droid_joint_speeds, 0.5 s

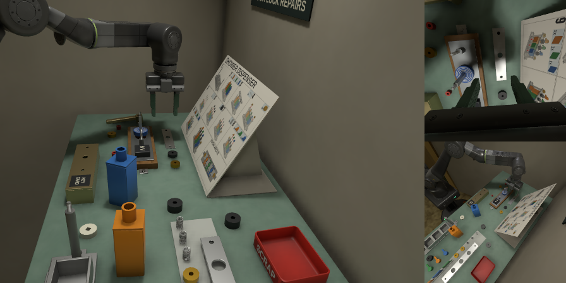R joints -35 58 36 0 86 -54, 669 347 108, 0 0 -100, 100 -1 0, 56. Torso joints 409. Camera 551 -613 498, 25 86 -45, 97 -24 8

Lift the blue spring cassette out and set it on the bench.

[-0.13, -0.31, 0.56, 0.00, -0.25, 0.13, 0.49, 0.000]
